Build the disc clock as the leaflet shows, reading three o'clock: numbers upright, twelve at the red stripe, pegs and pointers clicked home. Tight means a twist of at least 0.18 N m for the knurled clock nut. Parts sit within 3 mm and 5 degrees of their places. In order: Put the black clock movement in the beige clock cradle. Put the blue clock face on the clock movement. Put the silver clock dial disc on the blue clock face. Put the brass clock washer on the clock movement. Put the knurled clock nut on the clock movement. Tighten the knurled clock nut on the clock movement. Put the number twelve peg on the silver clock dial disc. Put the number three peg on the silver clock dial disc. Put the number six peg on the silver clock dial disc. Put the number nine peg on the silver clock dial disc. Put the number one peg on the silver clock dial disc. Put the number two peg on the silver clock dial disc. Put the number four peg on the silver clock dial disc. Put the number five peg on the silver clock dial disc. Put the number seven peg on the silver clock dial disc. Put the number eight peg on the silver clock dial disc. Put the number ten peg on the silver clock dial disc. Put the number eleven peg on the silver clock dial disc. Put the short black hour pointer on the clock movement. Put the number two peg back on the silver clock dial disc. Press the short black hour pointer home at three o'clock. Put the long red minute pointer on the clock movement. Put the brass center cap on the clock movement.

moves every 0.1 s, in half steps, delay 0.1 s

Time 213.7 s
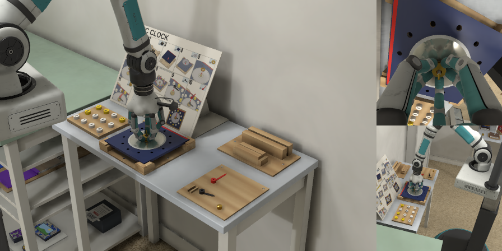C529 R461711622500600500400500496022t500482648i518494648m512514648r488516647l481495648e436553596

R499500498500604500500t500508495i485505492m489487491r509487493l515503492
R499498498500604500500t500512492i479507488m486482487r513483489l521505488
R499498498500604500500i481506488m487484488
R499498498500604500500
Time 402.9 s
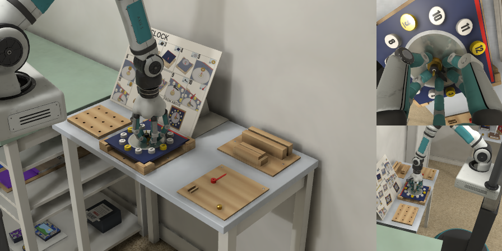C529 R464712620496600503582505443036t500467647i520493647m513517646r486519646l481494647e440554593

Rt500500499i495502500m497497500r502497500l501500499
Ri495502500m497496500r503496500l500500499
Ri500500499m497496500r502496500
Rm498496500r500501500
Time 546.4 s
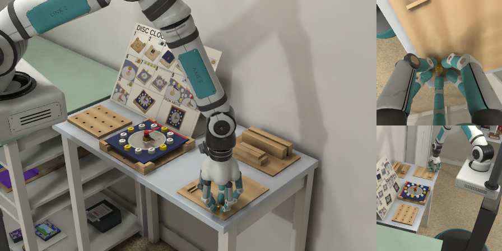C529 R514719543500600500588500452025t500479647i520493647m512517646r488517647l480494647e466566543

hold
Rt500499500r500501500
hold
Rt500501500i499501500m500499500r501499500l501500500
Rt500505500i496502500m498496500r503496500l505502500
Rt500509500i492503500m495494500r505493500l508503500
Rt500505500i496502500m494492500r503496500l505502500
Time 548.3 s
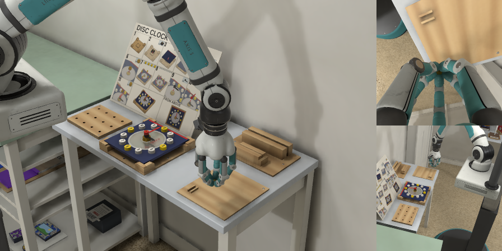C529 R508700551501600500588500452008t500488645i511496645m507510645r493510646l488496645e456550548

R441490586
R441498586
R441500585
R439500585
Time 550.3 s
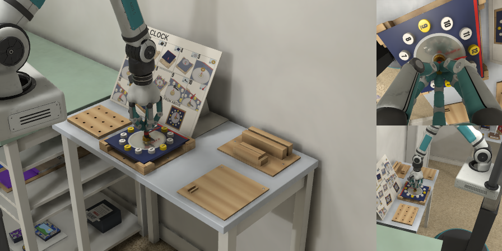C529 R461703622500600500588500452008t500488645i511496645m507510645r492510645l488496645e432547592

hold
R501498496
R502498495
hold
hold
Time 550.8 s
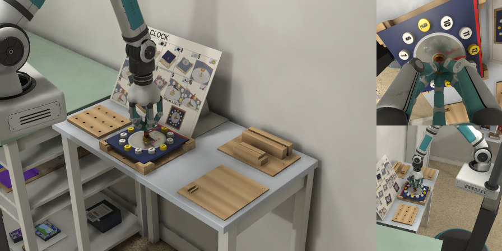C529 R461703622500600500588500452008t500488645i511496645m507510645r492510645l488496645e433547592

hold
R499502498
R499504496
R499506496
R499506498
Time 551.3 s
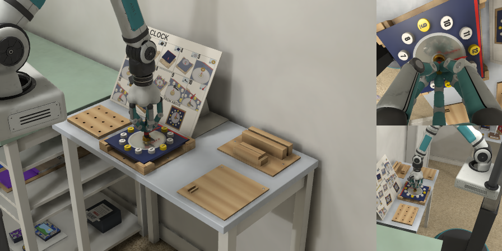C529 R461704621500600500588500452008t500488645i511496645m507510645r492510645l488496645e433547593

R499504498
R499502498
hold
hold
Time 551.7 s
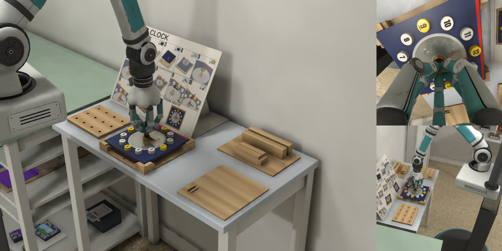C529 R461705622500600500588500452008t500488645i511496645m507510645r492510645l489496645e434548593

R499504498
R499508498i485505491l516506490
R499512496
R499516496
Ri484505489m490486489r511486489l517505489
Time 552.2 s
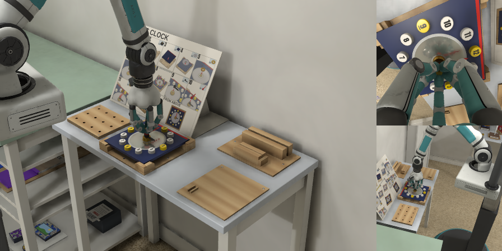C529 R461705622500600500587500452008t500488645i511496645m507510645r492509645l488496645e434548593

hold
hold
R499504496t500506497i492503495m495493495r506493495l509503495
R499496496t500501500i500500501m500500501r500499500l500501500
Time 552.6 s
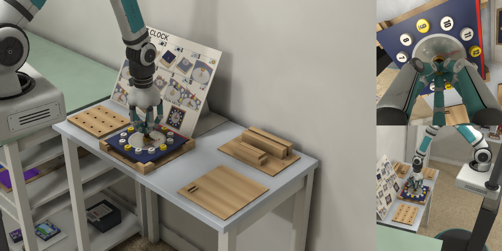C529 R461705622500600500588500452008t500488645i511496645m507510645r492510645l489496645e434548593

Rt500499500r499500500l499500500
R499496496i500500499m500500499r499500500
R499482496t500499499i500500499m500500499r500500499l500500499
R499470496t500499499i501500499m500501499r500500499l499500499
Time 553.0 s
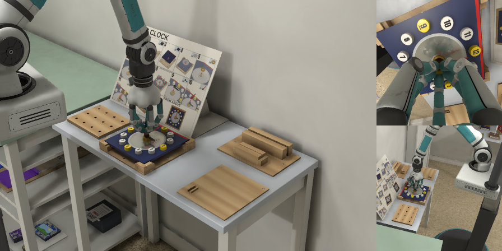C529 R461703622500600500588500452012t500486646i513496645m508511646r491511646l486496646e433547592

R499476498t500495500i505499500m503504500r497504500l496499500
Rt500493500i507498500m504506500r496506500l493498500
Rt500494501i506498501m503505501r496506501l494498501
Rm502503501r498503501
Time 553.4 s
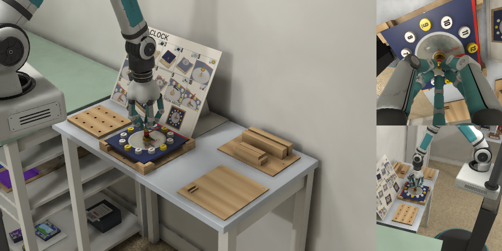C529 R461700622500600500588500452024t500480646i519494645m512516646r488516645l481494645e432545591

Rt500500501i501500501m500500501r500500501l500500501
Rt500504501i496501501m498497501r503497501l504501501
Rt500508500i493502500m496494500r505494500l507502500
Rt500505500i491503500m497496500r505494500l509503500
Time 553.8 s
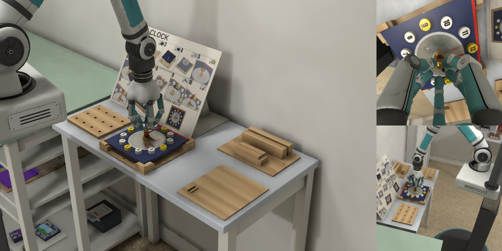C529 R461700622500600500588500452019t500483647i517495647m510514647r489515647l483494647e432545591

Rt500505500i495502500m497495500l505502500
Rt500504500i496501500m497496500r503496500l505502500
Rt500508496i490503494m493490494r507491494l510503494
Rt500501500i498500500m499498500r501499500l502500500
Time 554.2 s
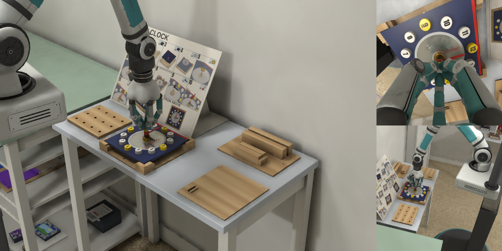C529 R461700622500600500588500452007t500488646i511497646m507509647r493509646l490497646e432545591

Rt500503499i496501498m497496498r503496498l505501498
R501504497t500503499m497496498
R501508497t500501499i499501499m499499499r501499499l501501499
R499510498t500501500i499500500r500499500l500501500
R499510498m499499500l500501500
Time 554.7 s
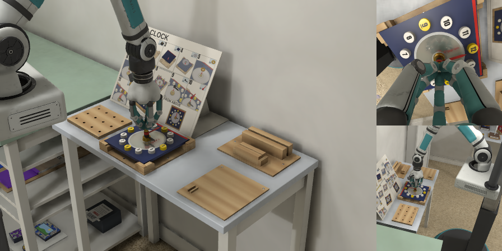C529 R461702622500600500588500452007t500488647i511496646m507509647r493510647l489497647e432546592

R499510496l501500500
R499510496
R499514496
R499518496t500502499r501498499
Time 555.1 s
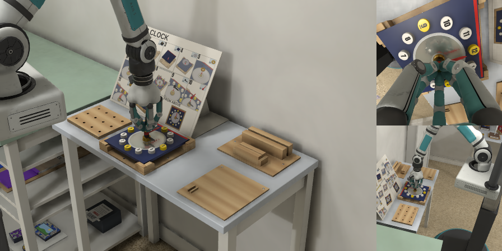C529 R461703622500600500588500452008t500488647i511496647m507510648r493510647l489497647e433547593

Rm499498499
Rt500503499l502500500
Ri498501499m498498498r502497499
hold
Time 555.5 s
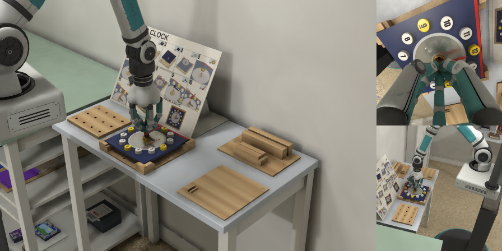C529 R461703622500600500588500452008t500488647i511496647m507510648r493510647l489497647e433547593

Rt500504499i497501499m498497498
R499518498t500504498m497497498l502500499
R499520498r502496498
Ri496501499m497496498
Rt500504498
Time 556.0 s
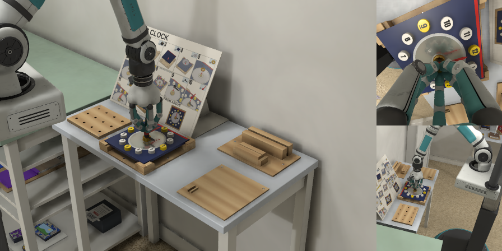C529 R461704622500600500587500452008t500488647i511497648m507510647r493510647l489497646e433548593

Rt500505498i496501498m497495498r503495498l503500500
hold
Ri495501497m496495497r503494497
R501522496t500505497
R501524496
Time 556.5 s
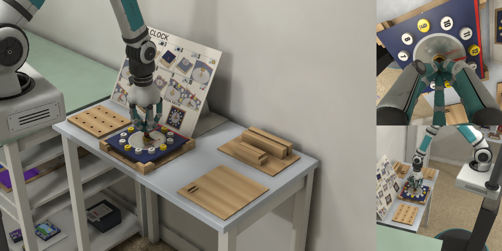C529 R461704622500600500587500452008t500488647i511497647m507510647r493510647l489497647e433548593

R499524498t500506497r504493497l504500500
R499524498i494501497m496494496
Rm495494496
Rt500507497r505492496l507502497
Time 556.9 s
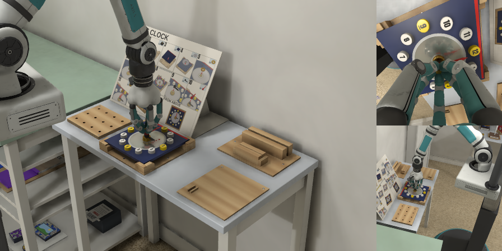C529 R461705622500600500587500452009t500488647i511496647m507509647r492511648l487494649e434549593

R498510494t500506496i496500497m497495496r504493495l505503496
R498500494t500502497i500499498m499499497r502496495l502502496
R498494494t500497497i504498498m502502497r499500495l497501496
R499492496t500493497i509497498m504506497r497504495l493500496
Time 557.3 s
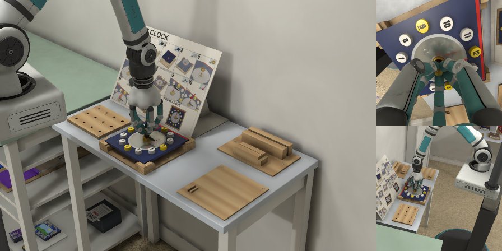C529 R461705622500600500587500452011t500486646i512495646m508511645r492511646l486494647e434549593

R499490496t500488497i513495498m507510498r494508496l488498496
Rt500485500i515496501m509513501r491512499l486496500
R499494498t500486502i513496502m509512503r491513503l487495502
R499478498t500488503i512497503m508511503r492512504l488496503
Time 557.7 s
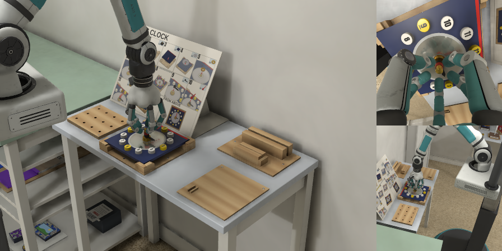C529 R461704622500600500587500452040t500471645i527491645m516522645r484522643l473492645e433548593

R501460496t500489502i511497502m507510502r493511504l489496502
R507438485t500490501i511497501m507509501r493510502l489496501
R517422471
R533430448
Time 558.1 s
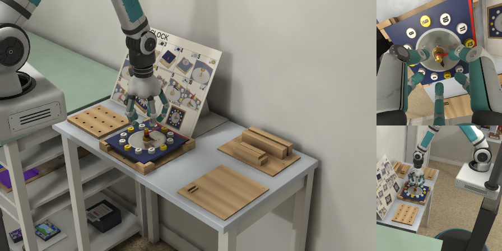C529 R463692619500600500588500452067t500458647i539487647m524533647r476534647l461487647e429539585

R545448429
R552462420
R555468417
R555470415
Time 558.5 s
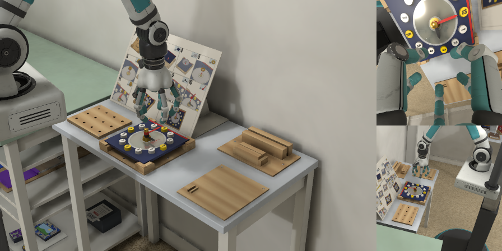C529 R474682603500600500588500452070t500457647i541487647m525534647r475535647l459486647e429533573

R553472416
R553472416
R550472421
R541476435
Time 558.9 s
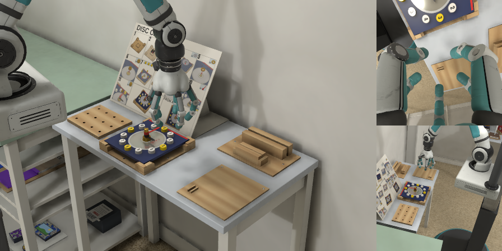C529 R486676585500600501587500452070t500457647i541487647m525534647r475535647l459486647e431531562

R528484454
R513492476
hold
hold
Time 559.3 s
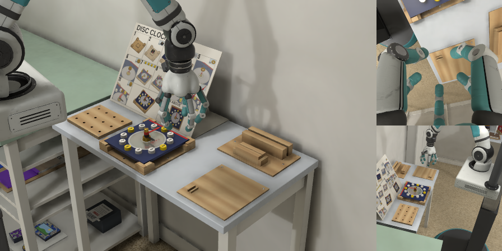C529 R490674579500600500588500452070t500457647i541487647m525534647r475535647l459486647e431530559

hold
hold
hold
hold
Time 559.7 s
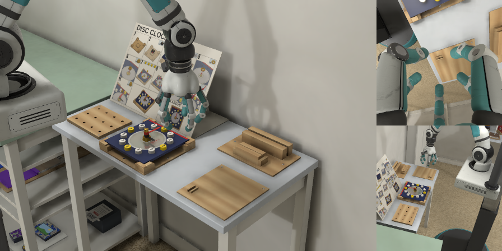C529 R490674579500600500588500452070t500457647i541487647m525534647r475535647l459486647e431530559

hold
R497500499
hold
hold
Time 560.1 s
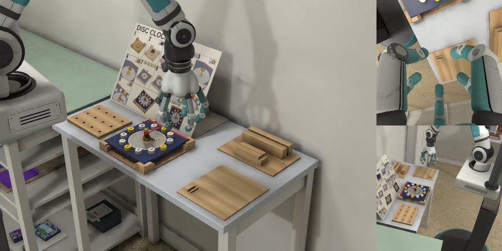C529 R489674579500600500588500452070t500457647i541487647m525534647r475535647l459486647e431530559

hold
hold
hold
hold
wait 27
done
